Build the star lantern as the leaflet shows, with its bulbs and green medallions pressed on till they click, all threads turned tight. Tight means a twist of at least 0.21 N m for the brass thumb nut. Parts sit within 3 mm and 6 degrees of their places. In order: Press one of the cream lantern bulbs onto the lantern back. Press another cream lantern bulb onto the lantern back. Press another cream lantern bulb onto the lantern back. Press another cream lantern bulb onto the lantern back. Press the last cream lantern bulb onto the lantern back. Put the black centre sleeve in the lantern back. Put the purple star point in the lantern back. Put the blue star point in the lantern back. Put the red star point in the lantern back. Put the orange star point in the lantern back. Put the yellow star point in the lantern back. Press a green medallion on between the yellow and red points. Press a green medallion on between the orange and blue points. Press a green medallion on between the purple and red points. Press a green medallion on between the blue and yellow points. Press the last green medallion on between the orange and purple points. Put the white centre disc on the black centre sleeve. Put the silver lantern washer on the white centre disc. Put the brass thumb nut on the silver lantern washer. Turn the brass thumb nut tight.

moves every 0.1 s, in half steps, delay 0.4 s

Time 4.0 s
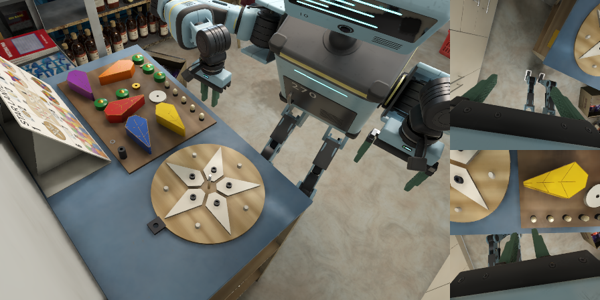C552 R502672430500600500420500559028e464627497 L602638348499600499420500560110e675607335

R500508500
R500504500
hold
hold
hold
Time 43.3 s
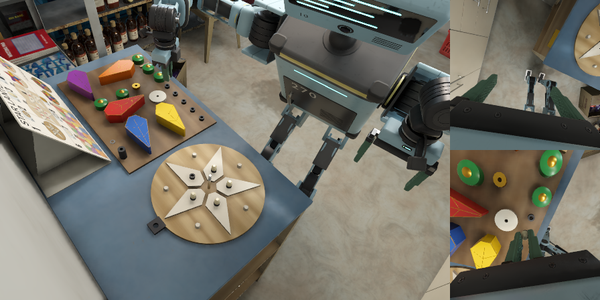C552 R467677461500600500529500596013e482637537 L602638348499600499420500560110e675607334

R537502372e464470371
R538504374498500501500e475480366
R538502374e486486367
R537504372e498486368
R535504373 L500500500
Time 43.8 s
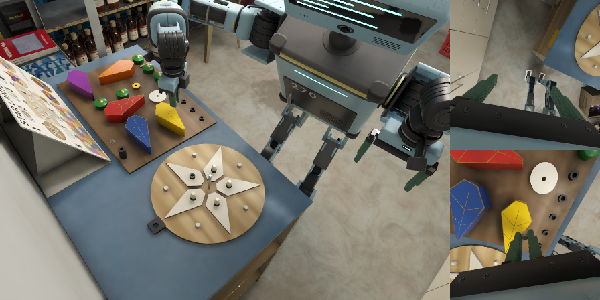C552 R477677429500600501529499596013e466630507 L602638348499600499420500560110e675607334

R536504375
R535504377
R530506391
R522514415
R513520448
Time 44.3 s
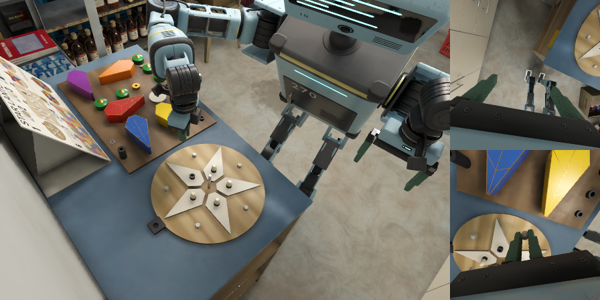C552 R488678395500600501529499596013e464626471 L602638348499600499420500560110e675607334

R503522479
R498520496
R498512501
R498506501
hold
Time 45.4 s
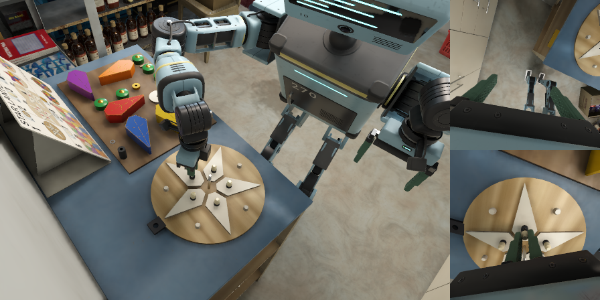C552 R494684372500600500529500596013e471629446 L602638348499600499420500560110e675607334

R498514501
R500512500
R500514500
R500516500
R500514500
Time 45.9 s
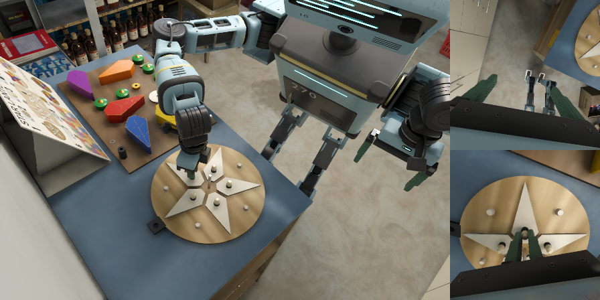C552 R494687372500600500529500596013e471629446 L602638348499600499420500560110e675607334

R500518500
R500520500
hold
R500514500
R500510500
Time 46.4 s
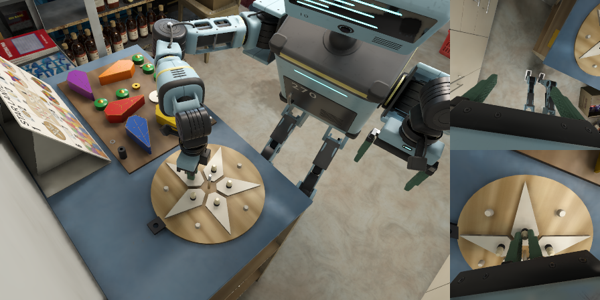C552 R494689372500600499529501596013e471630446 L602638348499600499420500560110e675607334

R500506500
R500502500
hold
hold
R500502500500500500522
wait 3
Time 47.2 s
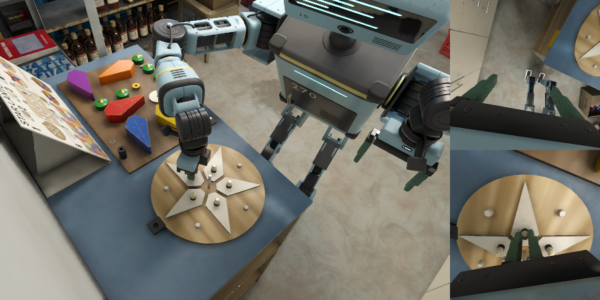C552 R494689372500600500529500596013e471630446 L602638348499600499420500560110e675607334

R500490500
R500476500
R488466503500498500500
R467466509
R439468520500494500500
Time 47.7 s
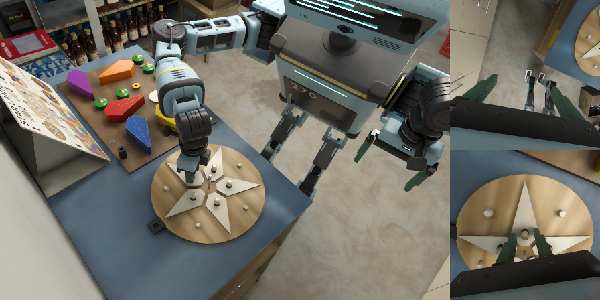C552 R494689372500600500529500596035e471630446 L602638348499600499420500560110e675607334

R413472527500492500500
R398476532500490500500
R395478534500490500500
R395480534500490500500e488490535
R395478534500490500500
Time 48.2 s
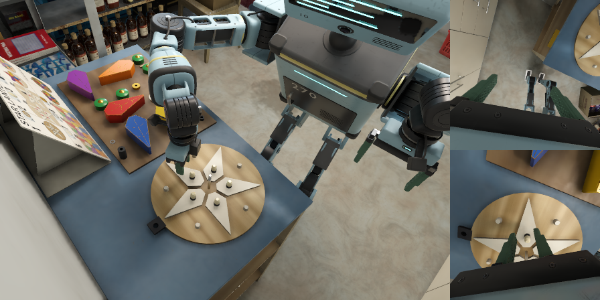C552 R485681375500600500526500597035e470627449 L602638348499600499420500560110e675607334

R398482532501490502500
R402488531501490502500
R419502525500492500500
R449520518
R473530508501498502500
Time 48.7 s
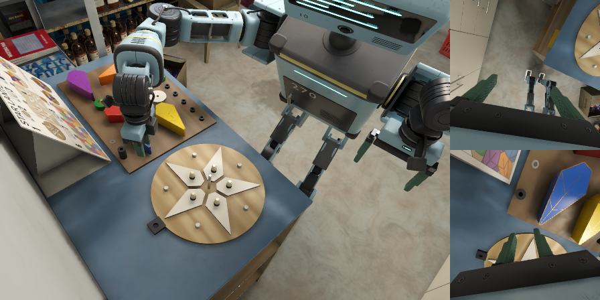C552 R457675384500600500517500599035e466626459 L602638348499600499420500560110e675607334

R490530502
R500522500
R500514500
hold
hold
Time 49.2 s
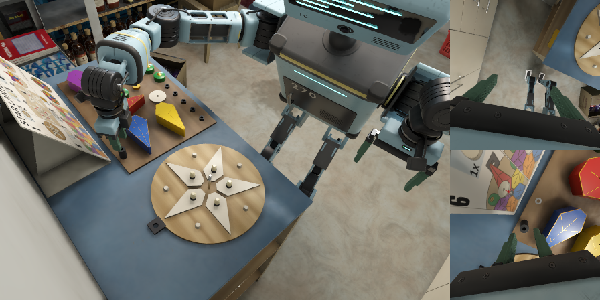C552 R441678388500600500512500599035e466628461 L602638348499600499420500560110e675607334

R502500499
hold
hold
R500518500
R499534498
R500544500
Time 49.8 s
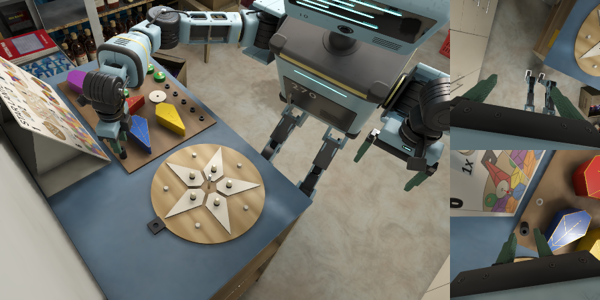C552 R441681388500600500512500599035e465629461 L602638348499600499420500560110e675607334

R500540500
R500526500
hold
hold
hold
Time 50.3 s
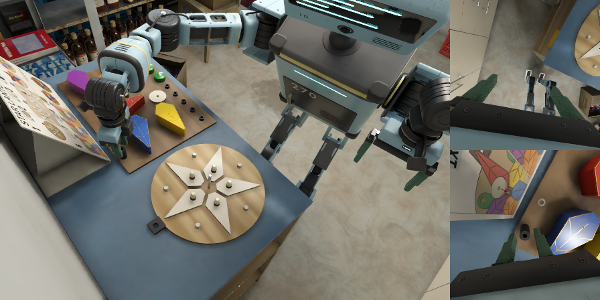C552 R441687388500600500512500599035e465632461 L602638348499600499420500560110e675607334

R500500500500500500464
hold
hold
hold
R500492500
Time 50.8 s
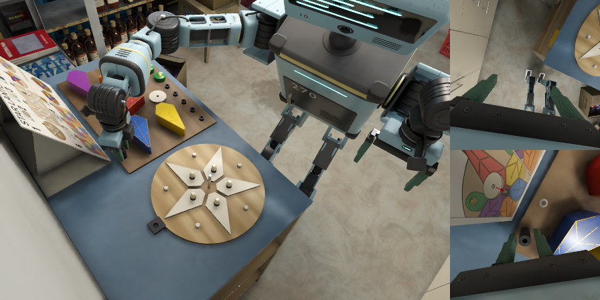C552 R441690388500600500512500599034e465633461 L602638348499600499420500560110e675607334

R500476500
R511466495
R531464490
R555466481e504476498
R580468469
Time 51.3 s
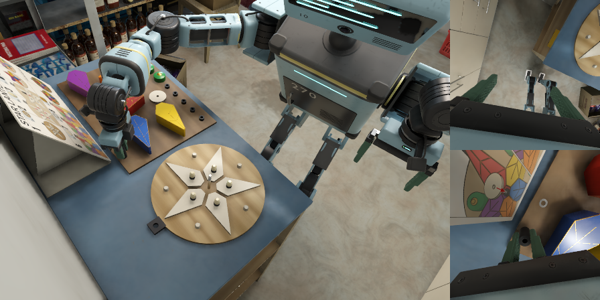C552 R441689388500600500512500599021e465633461 L602638348499600499420500560110e675607334

R596470464
R602472463
R602470463
R601470461
R599470462
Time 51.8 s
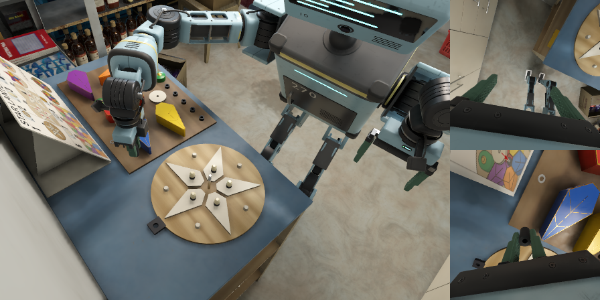C552 R455680383499600500512500599021e466628460 L602638348499600499420500560110e675607334

R602472463e524476453
R602472463
R602472463
R590478466
R572492475
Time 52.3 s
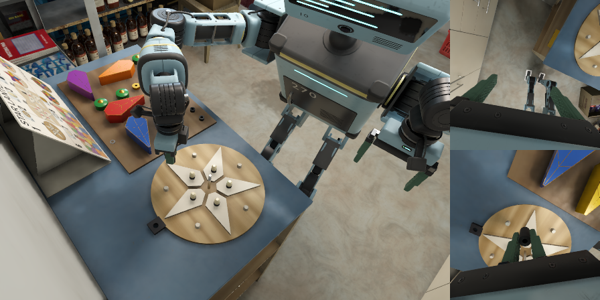C552 R482672374499600500512500599021e470624450 L602638348499600499420500560110e675607334

R547504482
R521516492
R504520498
R498514501
hold
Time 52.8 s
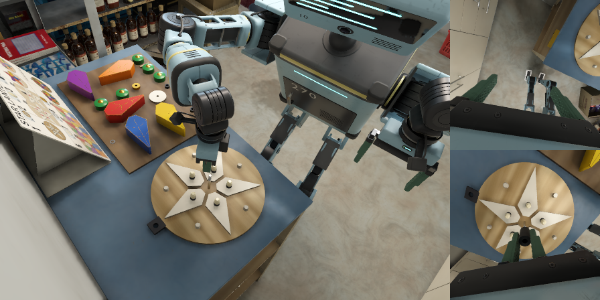C552 R506667366499600500512500599021e478620438 L602638348499600499420500560110e675607334

R500502500
hold
hold
hold
R500508500
R498516501498500501500
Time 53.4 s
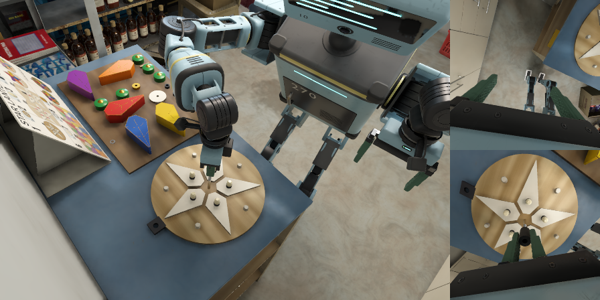C552 R507670365500600500512500599021e478621436 L602638348499600499420500560110e675608334

hold
R498504501
hold
hold
R500502500
R500504500
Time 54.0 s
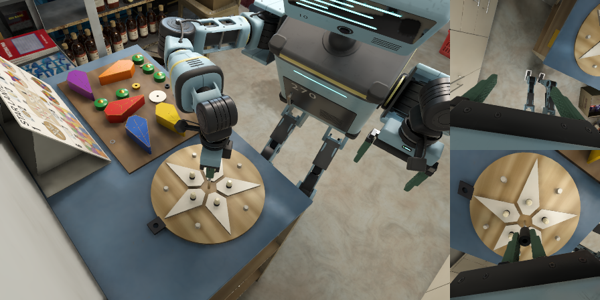C552 R507673365499600499512501599021e478622437 L602638348499600499420500560110e675608334

R500506500502500499500
R500508500
R500510500
R500512500
R500512500
R500510500
R500510500
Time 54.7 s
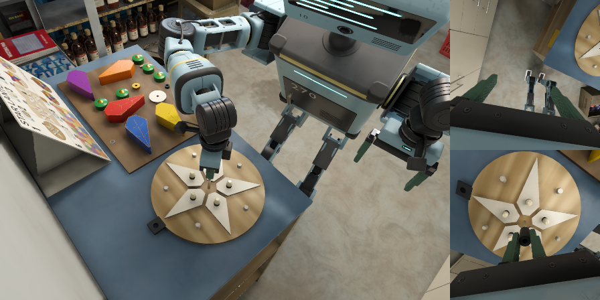C552 R507674365500600500512500599021e478623436 L602638348499600499420500560110e675608334

R500512500
R500512500
R500510500
R500510500
R500512500
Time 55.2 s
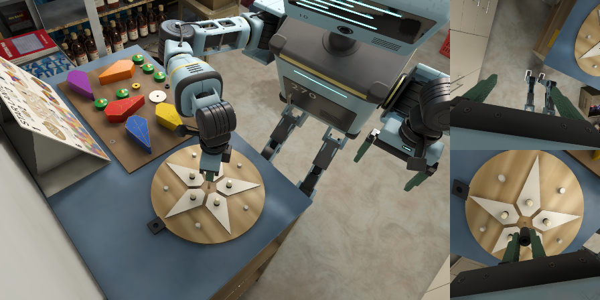C552 R507677365500600500512500599021e477624436 L602638348499600499420500560110e675608334

hold
R500504500
hold
hold
hold
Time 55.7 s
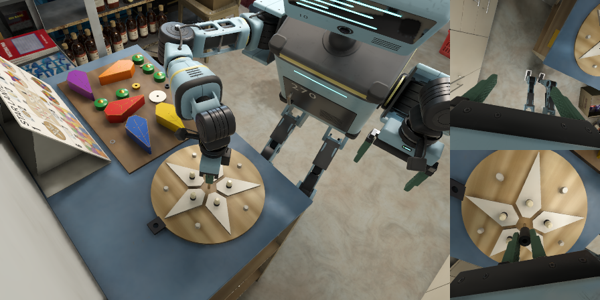C552 R507680365500600500512500599021e477626436 L602638348499600499420500560110e675608334

R500516500
R500532500e498512501
R500542500e498514501
R499540498
R500532500
R500518500
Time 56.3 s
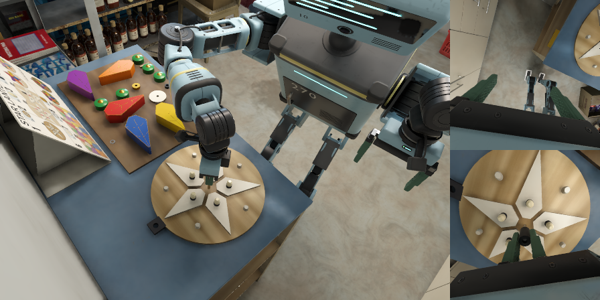C552 R507683365500600500512500599021e477627436 L602638348499600499420500560110e675608334

R500508500
hold
hold
R500500500
hold
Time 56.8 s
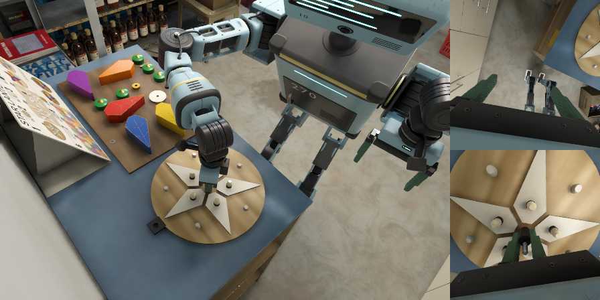C552 R507690365500600500512500599021e477630436 L602638348499600499420500560110e675607334

hold
hold
R500500500500500500513
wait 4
R500490500
R500474500
R500450500
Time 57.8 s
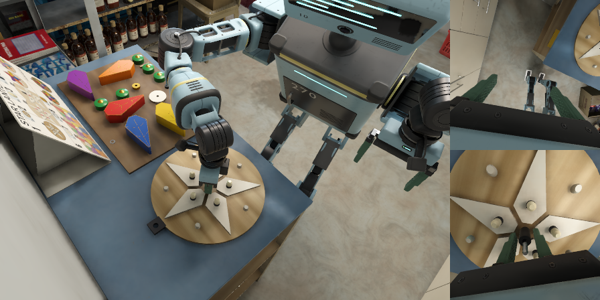C552 R507690365500600500512500599034e477631436 L602638348499600499420500560110e675607334

R498432501500502500500
R485434511500504500500
R469450528500506500500
R442468550500510500500
R416484570500516500500
R403496581499518498500e457498597
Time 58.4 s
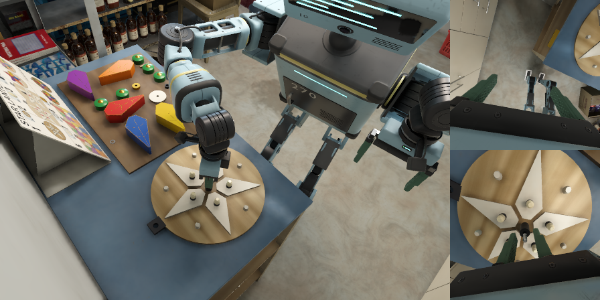C552 R506680365500600500512500599034e477626436 L602638348499600499420500560110e675607334

R400500584500518500500
R399498585502518499500
R399498585502518499500
R399500585500518500500
R400500584500518500500e491506584
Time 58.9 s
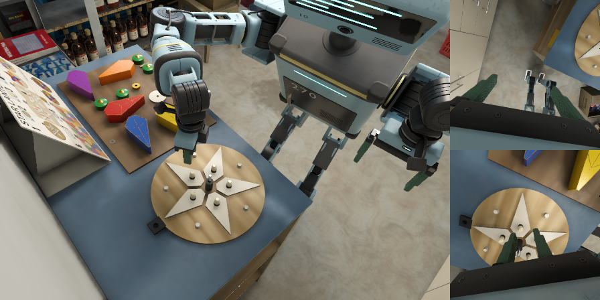C552 R489673379500600499523501597034e469623454 L602639348499600499420500560110e675608334

R400500584501518502500e496502577
R400500584501518502500
R399502585502518499500
R399500585500518500500
R399500585501518502500
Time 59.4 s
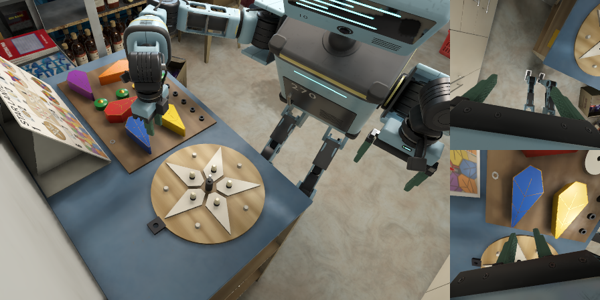C552 R462673402501600499539500592034e463626479 L602638348499600499420500560110e675607334

R400500584501518502500
R400500584500518500500
R400498584500518500500e504496518 Le500500500
R400498584501518502500
R400498584501518502500
